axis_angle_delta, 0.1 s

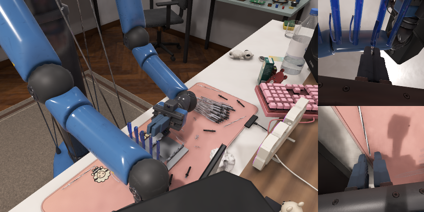R 625 -205 767, 3 9 -100, -96 29 0, 15. L 495 -77 924, 17 -95 25, 98 18 0, 4. Base. Camera 792 -404 1375, -50 58 -64, 76 65 1

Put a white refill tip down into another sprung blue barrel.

right position: 0.0 0.0 -0.3; rotation: 0.05 0.00 1.00 0.5; gripper: 0.0
left position: 0.1 0.1 -0.1; rotation: 0.04 0.05 -1.00 0.5; gripper: 1.4
base: 0.0 0.0 0.0
